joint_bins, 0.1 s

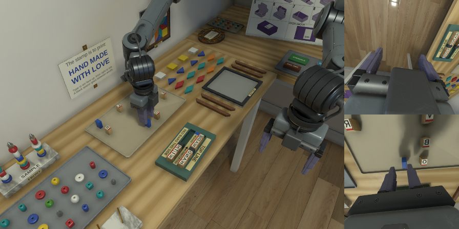R joints -8 16 -14 87 -41 -70 -41, 327 -213 68, 0 0 -100, -99 -12 0, 30. L joints -15 -9 12 115 -35 -100 20, 330 240 216, 0 0 -100, 0 -100 0, 94. Torso joints 771. Base. Camera 778 247 725, -56 -43 -71, -60 80 -1

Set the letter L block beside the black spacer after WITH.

122 121 146 130 135 127 144 81 128 128 128 128 128 128 128 255 128 128 128 128
